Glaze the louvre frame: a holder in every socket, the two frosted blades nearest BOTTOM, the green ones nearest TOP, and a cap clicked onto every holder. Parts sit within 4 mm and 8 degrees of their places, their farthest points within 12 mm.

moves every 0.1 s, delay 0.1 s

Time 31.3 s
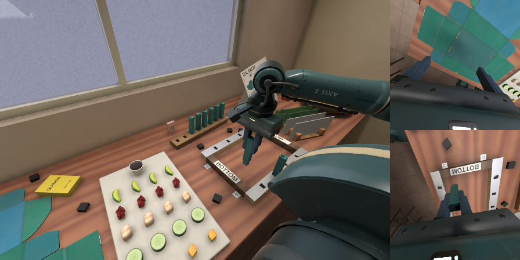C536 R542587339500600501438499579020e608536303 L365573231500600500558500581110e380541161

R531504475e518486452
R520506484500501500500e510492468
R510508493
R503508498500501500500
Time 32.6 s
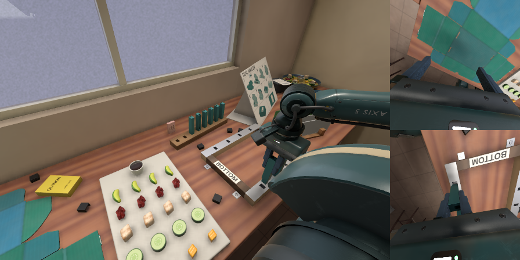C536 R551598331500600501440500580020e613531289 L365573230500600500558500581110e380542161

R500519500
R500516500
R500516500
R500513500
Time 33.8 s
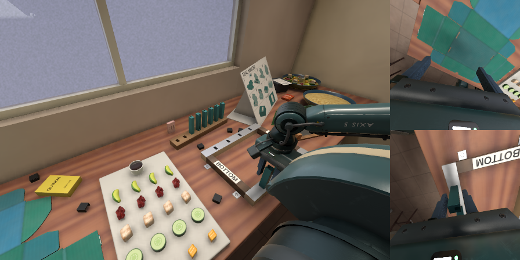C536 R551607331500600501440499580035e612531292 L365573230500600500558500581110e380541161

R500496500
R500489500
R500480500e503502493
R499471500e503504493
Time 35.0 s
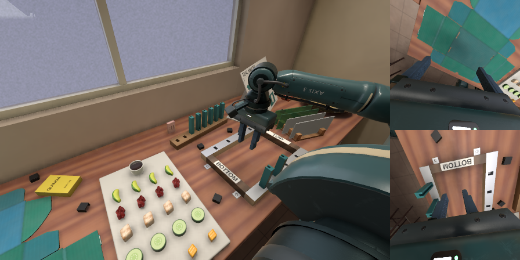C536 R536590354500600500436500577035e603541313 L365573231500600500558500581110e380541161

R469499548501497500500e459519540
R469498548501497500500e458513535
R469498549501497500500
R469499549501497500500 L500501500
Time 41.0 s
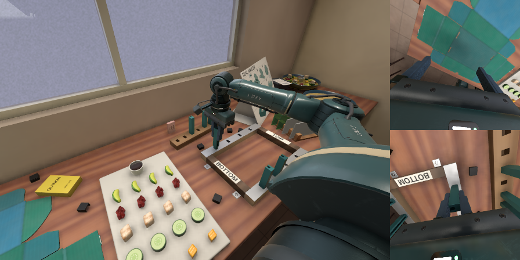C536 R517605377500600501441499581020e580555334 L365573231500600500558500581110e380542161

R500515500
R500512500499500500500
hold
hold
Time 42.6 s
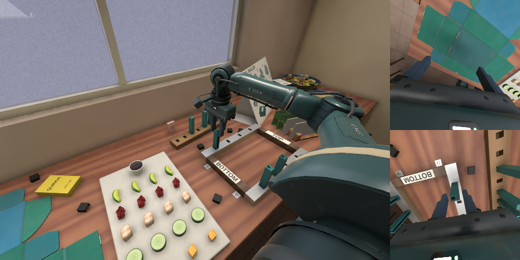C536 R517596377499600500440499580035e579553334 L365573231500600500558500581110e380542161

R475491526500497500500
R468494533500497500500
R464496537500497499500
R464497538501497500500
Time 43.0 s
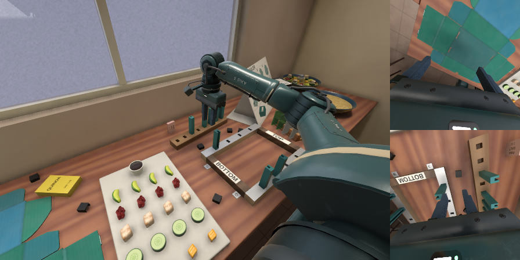C536 R507590387499600500438500578035e565553341 L365573231500600500558500581110e380542161

R468499534501497500500
R474502529501497500500
R483506518
R492509509
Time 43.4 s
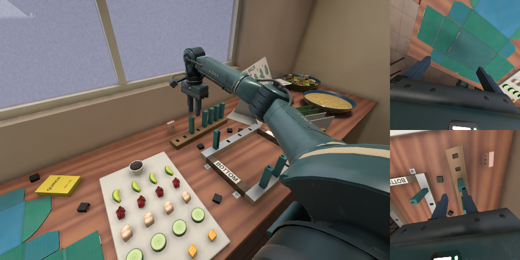C536 R494590401500600499434501575035e543550346 L365573231500600500558500581110e380542161

R499509504
R500506501501500500500
R500503500
hold
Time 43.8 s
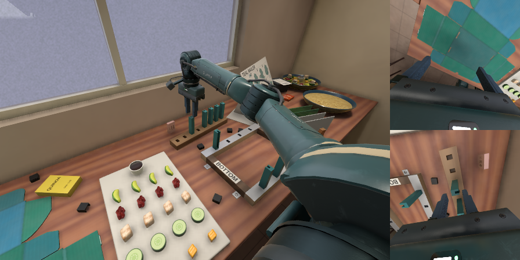C536 R492593403500600500434500575035e539551346 L365573231500600500558500581110e380542161

hold
hold
R500507500
R500516500
R500526500
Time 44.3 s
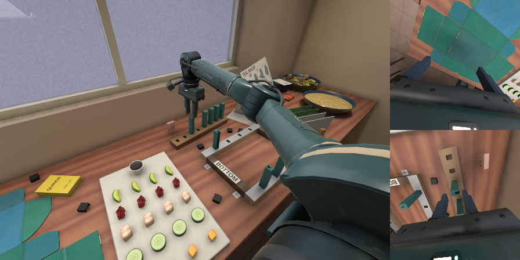C536 R492594403500600500434500575035e540551346 L365573231500600500558500581110e380542161

R500530500
R501526500
R500518500
R500509500
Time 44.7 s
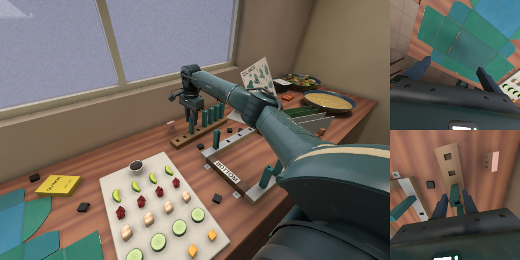C536 R492605403500600500434500575035e540556345 L365573230500600500558500581110e380542161

R500503500
hold
R500500500500500500465
hold
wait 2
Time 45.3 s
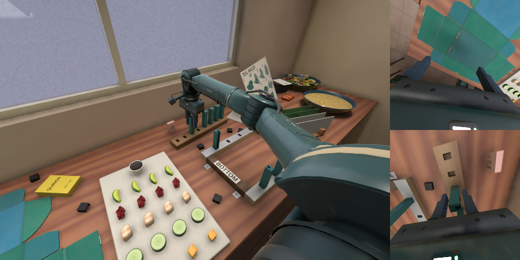C536 R492608403500600500434500575035e540557345 L365573231500600500558500581110e380542161

hold
hold
hold
hold
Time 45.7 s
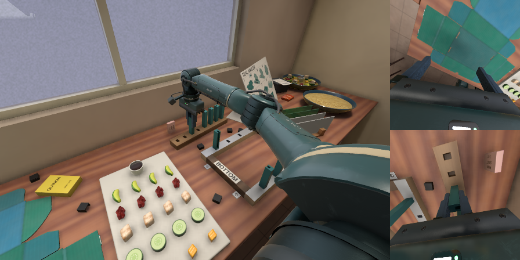C536 R492608403500600500434500575020e540557345 L365573231500600500558500581110e380542161

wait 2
R500491500
R500481500
R500471500
R502467499
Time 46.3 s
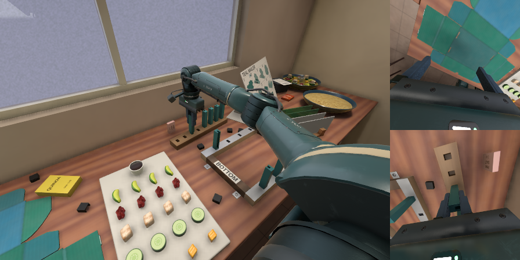C536 R492603403500600500434500575020e540554345 L365573231500600500558500581110e380542161

R512469494
R525477489500501500500
R539486483
R547493479499501500500
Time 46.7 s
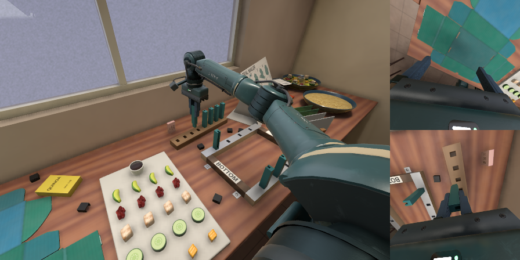C536 R497592401500600501434499575020e547551345 L365573231500600500558500581110e380542161

R551496477
R552498476499502500500
R552499475
R550499475
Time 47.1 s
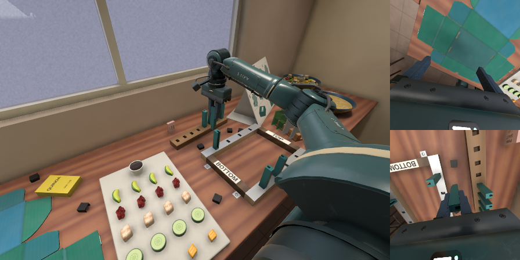C536 R520589390500600501436499577020e576551336 L365573231500600500558500581110e380542161

R550498474499501500500
R549498473499502500500
R549498472
R548499472500501500500
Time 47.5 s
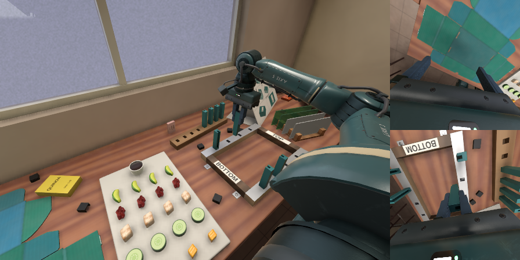C536 R542588379500600501437499578020e595546322 L365573231500600500558500581110e380542161

R548499470500501500500
R547498469500502500500
R546498469e526479452
R546499469499501500500e521484453
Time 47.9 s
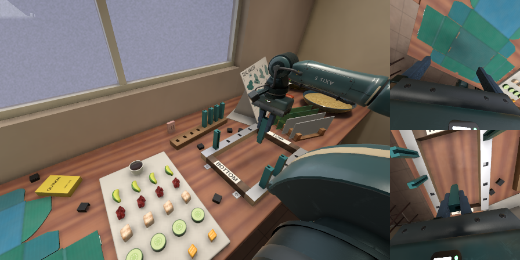C536 R562588366500600501439499579020e608536302 L365573231500600500558500581110e380542161

R543500471499501500500
R537503475500502500500
R524506483
R513509491
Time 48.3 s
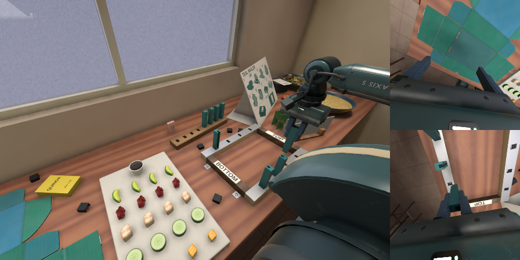C536 R578588356500600501440499580020e613531288 L365573231500600500558500581110e380542161

R505508498
R502505500
R500502500
hold
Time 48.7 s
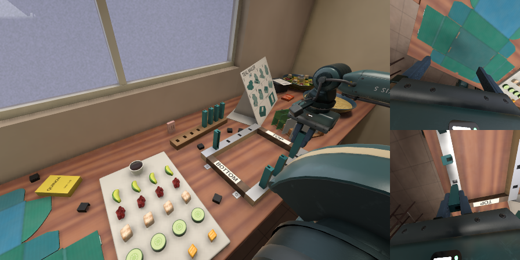C536 R581591353500600501440500580020e614530285 L365573230500600500558500581110e380542161

hold
hold
R500509500
R500519500
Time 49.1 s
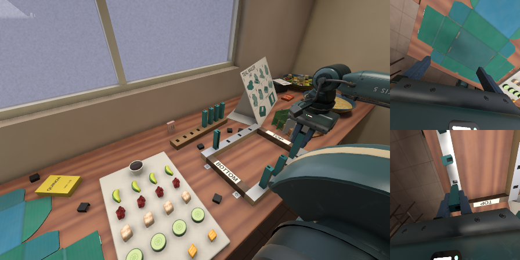C536 R581591353500600501440499580020e614530285 L365573231500600500558500581110e380542161

R499525500
R499525500
R500522500
R500518500
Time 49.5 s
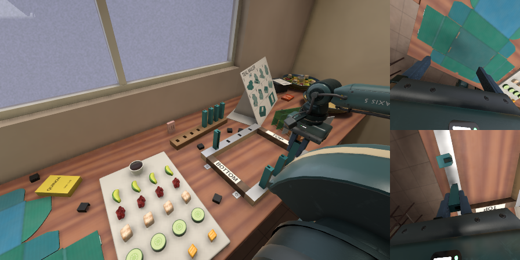C536 R581602353500600501440500580020e613530286 L365573231500600500558500581110e380542161

R500516500
R500516500
R500514500
R500511500
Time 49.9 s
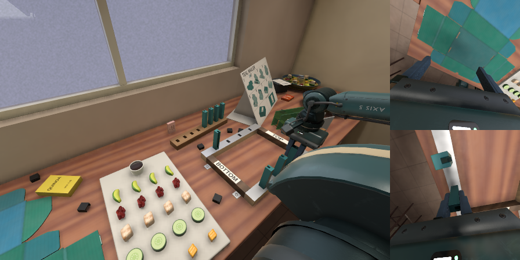C536 R581607354500600501440499580020e613531288 L365574231500600500558500581110e380542161

hold
hold
hold
R500506500500500500515
R500503500e501505499
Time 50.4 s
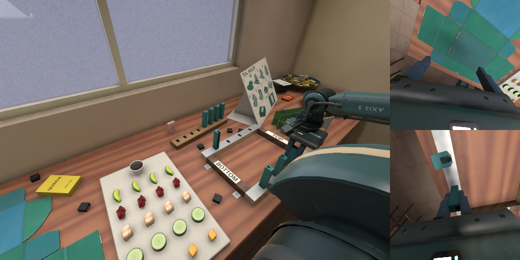C536 R581607354500600501440499580020e613531288 L365574231500600500558500581110e380542161

R500499501e501503498
R499495500
hold
R500497500
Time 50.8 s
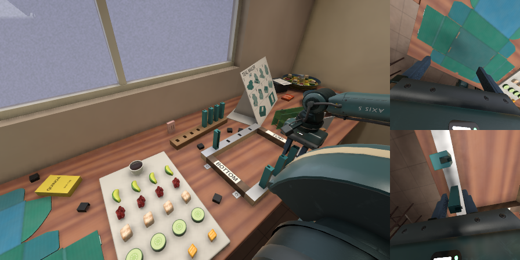C536 R581607354501600501440499580035e613531288 L365573231500600500558500581110e380541161

R501491500
R500483500
R500473500
R500467500
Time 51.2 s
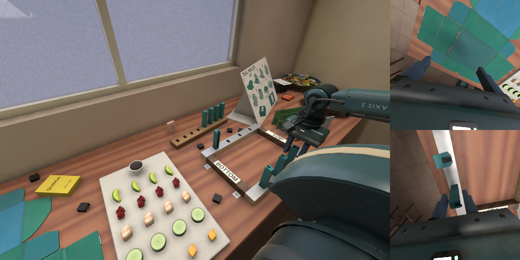C536 R581603354501600501440499580035e613531287 L365573231500600500558500581110e380541161

R500470500
R500478500
R500489500
hold
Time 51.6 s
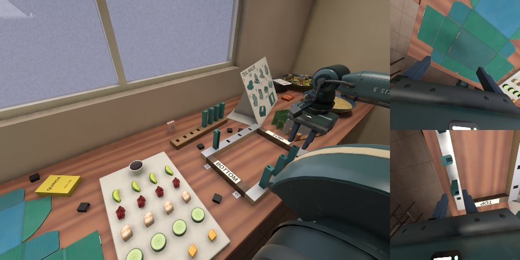C536 R581590354501600501440499580035e614529285 L365573231500600500558500581110e380541161

hold
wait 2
B500499500
B500495500
R500500500 B501489500
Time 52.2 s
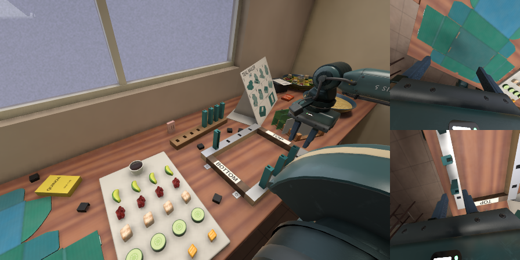C536 R581590354501600501440500580035e613529285 L365573231500600500558500581110e380541161

B502483500
B503478500
B503474500
B503470500
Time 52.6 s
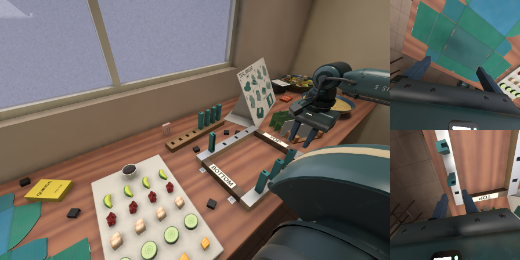C536 R581590353501600501440500580035e613529284 L365573231500600500558500581110e379542160

B503467500
B504464500
B504463500
B504463500
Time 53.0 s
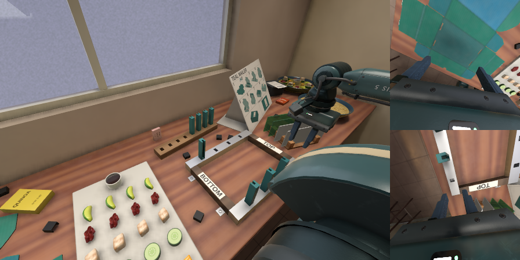C536 R581590353501600501440499580035e612529283 L365573231500600500558500581110e379542160

B504464500
B504466500
B504468500
B504471500
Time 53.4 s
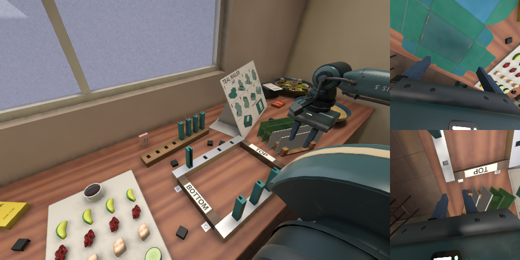C536 R581590353501600501440500580035e612529283 L365573230500600500558500581110e379541160

B503475500
B502480500
B501484500
B501490500
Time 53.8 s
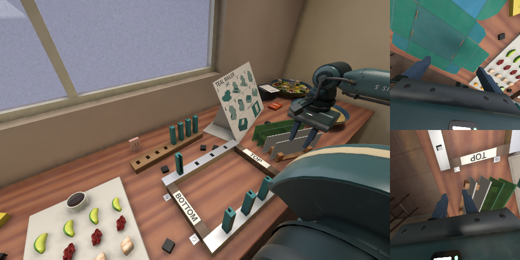C536 R581590353501600501440500580035e613529284 L365573230500600500558500581110e379541160

hold
hold
hold
hold
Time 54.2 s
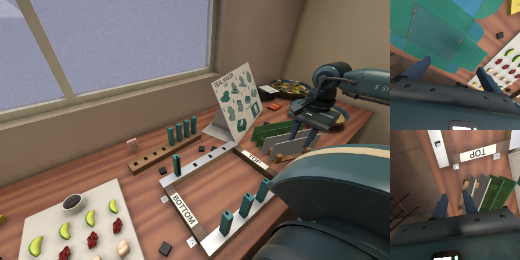C536 R581590354501600501440500580035e614529285 L365573231500600500558500581110e380541161

hold
hold
hold
R492500503
R481500507
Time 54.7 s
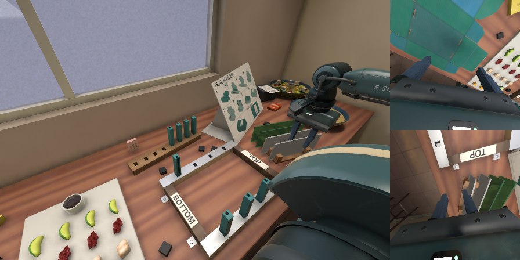C536 R581590354501600501440499580035e613530286 L365573231500600500558500581110e380541161

R467500512500499500500
R457499515
R451499517500499500500
R449499519500499500500
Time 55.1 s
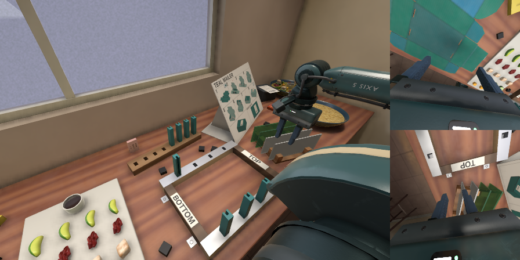C536 R568590358501600501440499580035e611532295 L365573231500600500558500581110e380541161

R449499519500498500500
R448500518
R448500518500499500500
R448499519500499500500
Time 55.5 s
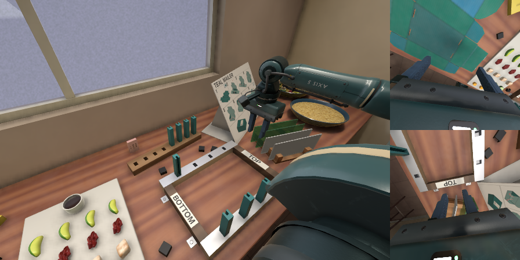C536 R546589366500600501438499579035e602541314 L365573231500600500558500581110e380542161

R448499519500498500500e459520539
R448499519
R448499519
R448500518500499500500
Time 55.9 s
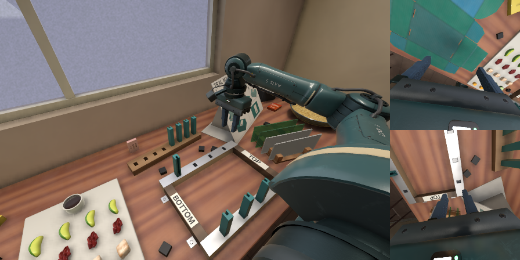C536 R524589374500600501437500578035e585550331 L365573231500600500558500581110e380542161

R448500518
R449499519501498500500
R449499519
R449499518
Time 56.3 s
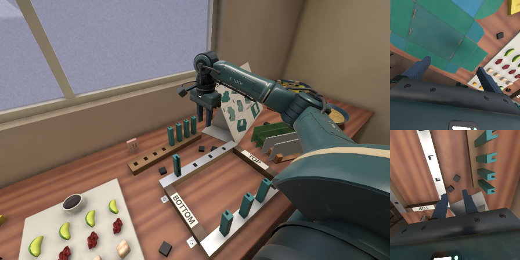C536 R499589383500600500436500576035e557554343 L365573231500600500558500581110e380542161

R453502517501499500500
R460504515
R474507510501499501500
R488510505
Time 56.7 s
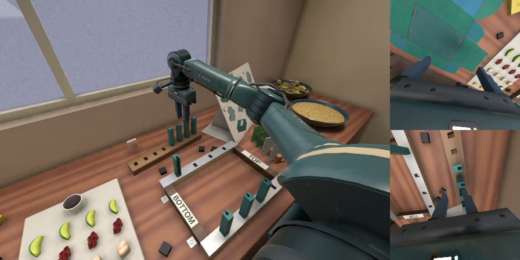C536 R482590388501600500435500576035e541553345 L365573231500600500558500581110e380542161

R497509502
R500506501
hold
hold
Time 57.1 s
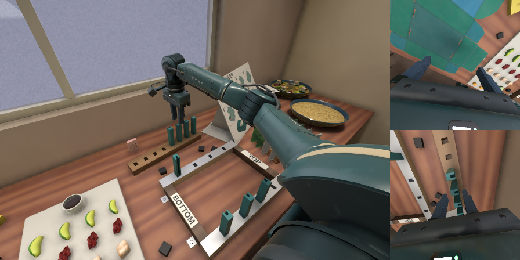C536 R479593390500600501434499575035e538554345 L365573231500600500558500581110e380542161

hold
R500508500
R500517500
R501526500
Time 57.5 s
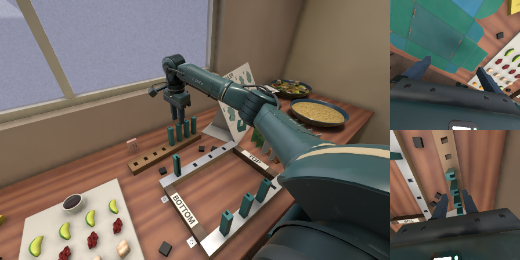C536 R479594390500600501434499575035e539554345 L365573231500600500558500581110e380542161

R501529500
R500526500
R500518500
R499509500
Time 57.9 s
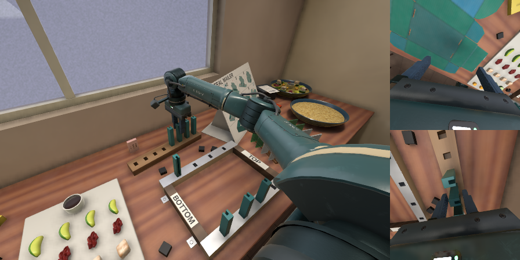C536 R479605390500600501434499576035e539559344 L365573230500600500558500581110e380542161

R500503500
hold
R500500500500500500465
hold
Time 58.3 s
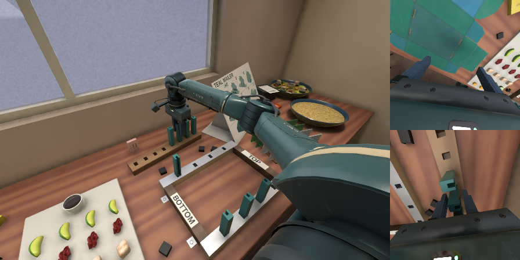C536 R479608390500600501434499575034e539560344 L365573231500600500558500581110e380542161

R500500500
hold
hold
hold
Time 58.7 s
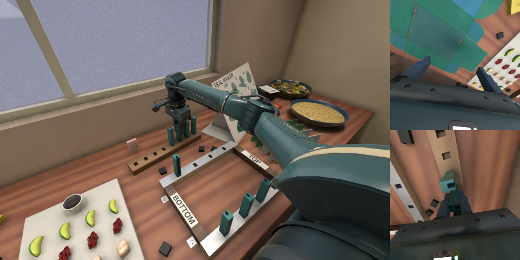C536 R479608390500600501434499575020e539560344 L365573231500600500558500581110e380542161

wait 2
R500491500
R500481500
R500472499
R500469499500501500500
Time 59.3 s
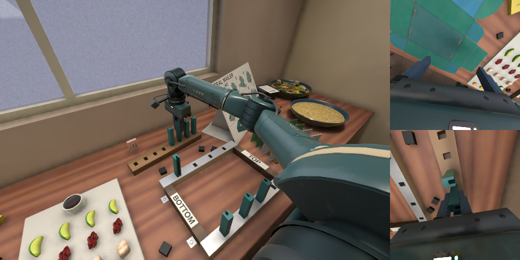C536 R479603390500600501434499575020e539558345 L365573231500600500558500581110e380541161

R503474498500507500500
R507484497500514500500
R509492497500518500500
R509496497499519500500
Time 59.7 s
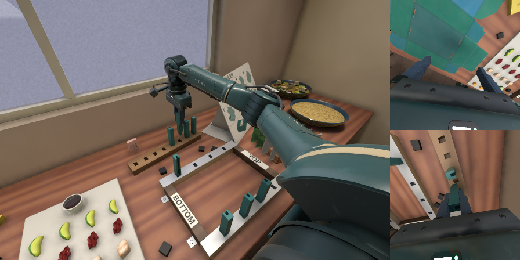C536 R481593389500600501445499584020e541554345 L365573231500600500558500581110e380542161

R509498496499519500500
R510499495500520500500
R510499496500520500500
R510499496500519500500
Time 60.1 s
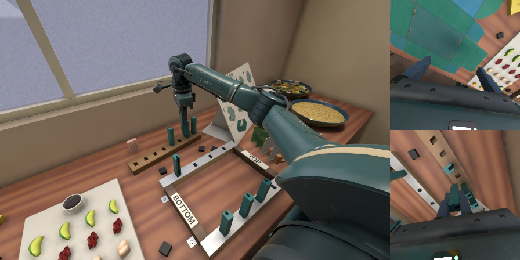C536 R485592387500600501472499596020e545555345 L365573231500600500558500581110e380542161

R510499496500519500500
R509499496500519500500
R509499496500520500500
R510499496500520500500e512496499
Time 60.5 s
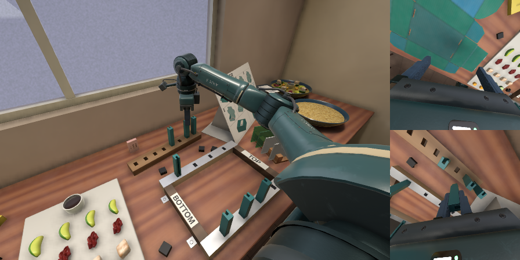C536 R489592385500600501500499600020e550556344 L365573231500600500558500581110e380542161

R510499496500520500500e513493499
R510498496500519500500e511495499
R510498496499519500500e510500498
R509498496499519500500
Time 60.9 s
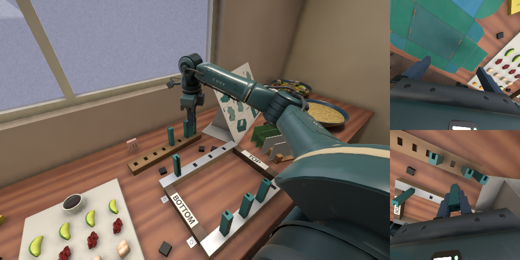C536 R494591383500600501532499595020e556554343 L365573230500600500558500581110e380542161

R509499496500520500500
R509499496500519500500
R510499496500519500500
R510499496500520500500
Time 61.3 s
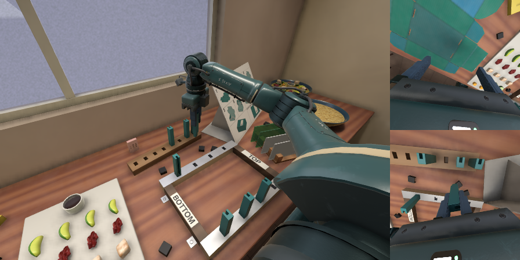C536 R497590382500600501555500584020e559554343 L365573231500600500558500581110e380541161

R510499496500520500500
R510498496500519500500
R509499496500519500500
R509499496500520500500
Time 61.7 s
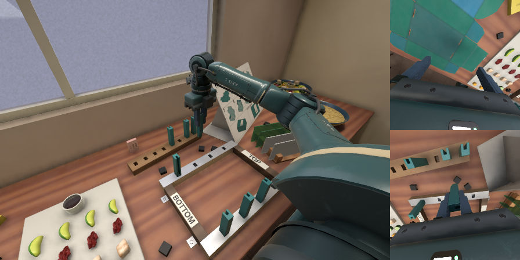C536 R502590380500600501579500562020e564555341 L365573231500600500558500581110e380541161

R509499496500520500500
R510498497500519500500
R510498497500519500500
R510499496499519500500
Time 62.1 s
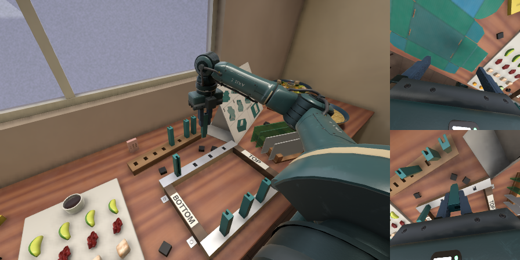C536 R505589379499600501592500540020e567554340 L365573231500600500558500581110e380541161

R510499496499520500500
R509499496500519500500
R509498497500519499500
R510499497500519499500
